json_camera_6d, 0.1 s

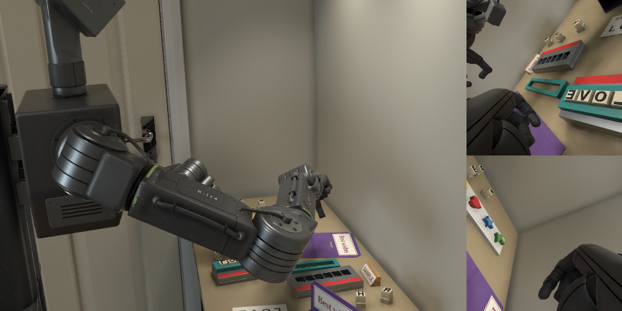R 213 122 1273, 50 68 54, -1 -62 78, 14, tips 13 13 90, 16 44 91, 5 37 62, -9 33 55, -18 33 50. L 13 212 1272, 18 94 27, -94 8 34, 29, tips 13 -11 90, 13 -68 91, 5 -37 63, -9 -34 56, -17 -33 50. Base. Camera 1408, -4 -96 -28
{"right": {"position": [0.213, 0.122, 1.273], "rotation": [-0.866, 0.398, 0.302, -0.012, -0.620, 0.785], "gripper": 0.014, "thumb": [0.013, 0.013, 0.090], "index": [0.016, 0.044, 0.091], "middle": [0.005, 0.037, 0.062], "ring": [-0.009, 0.033, 0.055], "little": [-0.018, 0.033, 0.050]}, "left": {"position": [0.013, 0.212, 1.272], "rotation": [-0.302, 0.318, -0.899, -0.936, 0.082, 0.344], "gripper": 0.029, "thumb": [0.013, -0.011, 0.090], "index": [0.013, -0.068, 0.091], "middle": [0.005, -0.037, 0.063], "ring": [-0.009, -0.034, 0.056], "little": [-0.017, -0.033, 0.050]}, "base": [0.000, 0.000, 0.000]}

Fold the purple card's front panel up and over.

{"right": {"position": [0.199, 0.165, 1.269], "rotation": [-0.963, -0.038, 0.269, 0.254, -0.475, 0.842], "gripper": 0.012, "thumb": [0.013, 0.017, 0.090], "index": [0.016, 0.043, 0.091], "middle": [0.005, 0.037, 0.062], "ring": [-0.009, 0.033, 0.055], "little": [-0.018, 0.032, 0.050]}, "left": {"position": [0.013, 0.212, 1.272], "rotation": [-0.302, 0.317, -0.899, -0.936, 0.083, 0.343], "gripper": 0.029, "thumb": [0.013, -0.011, 0.090], "index": [0.012, -0.067, 0.091], "middle": [0.005, -0.037, 0.063], "ring": [-0.009, -0.034, 0.056], "little": [-0.017, -0.033, 0.050]}, "base": [0.000, 0.000, 0.000]}
